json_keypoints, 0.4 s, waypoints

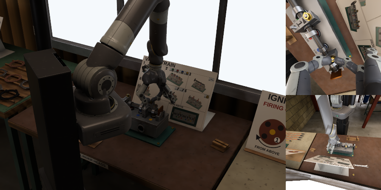R 431 263 159, -11 0 -99, 99 -3 -11, 6, tips 0 -17 158, 30 108 170, 0 12 160, -30 107 170. Base. Camera -316 -1042 1078, 41 76 -51, 88 -47 0
{"arm": {"points": [444.1, 263.0, 278.3, 418.2, 263.5, 160.4, 443.9, 262.9, 157.6], "thumb": [0.0, -17.3, 157.8], "index": [30.3, 108.2, 170.0], "middle": [0.0, 11.9, 159.7], "ring": [-30.3, 107.0, 169.6]}, "base": [0.0, 0.0, 0.000]}

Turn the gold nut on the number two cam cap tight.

{"arm": {"points": [438.0, 252.1, 277.1, 423.0, 269.1, 158.9, 435.9, 254.0, 156.8], "thumb": [0.0, -12.0, 155.2], "index": [30.3, 109.8, 169.0], "middle": [0.0, 4.4, 155.8], "ring": [-30.3, 96.8, 174.9]}}
